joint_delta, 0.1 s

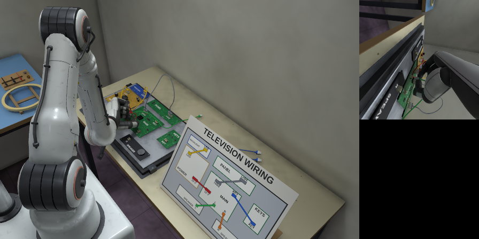R joints -49 44 133 28 -74 -48, 490 395 64, 86 2 -52, 0 100 3, 0, tips 25 52 154, 26 78 157, 10 64 89, -15 62 79, -31 59 72. Torso joints 585. Base. Camera 9 -507 967, 47 58 -67, 78 -63 0

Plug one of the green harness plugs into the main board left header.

R502528503520417548500t501507497i502492496m500500500r499500500l501500500
